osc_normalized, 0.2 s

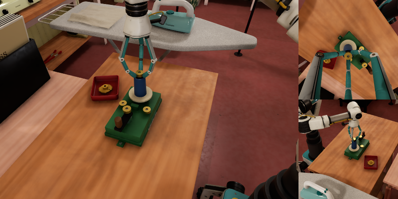R 567 -70 166, 0 0 -100, -34 94 1, 21, tips 0 -17 198, 15 7 199, -15 9 200. Camera 286 424 598, 32 -64 -70, -90 -44 -1

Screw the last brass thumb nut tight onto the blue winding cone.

[0.005, -0.002, 0.028, 0.003, 0.000, 0.013, 0.74, 0.000, -0.008, 0.003, 0.014, 0.005, -0.002, -0.014, 0.003, -0.003]
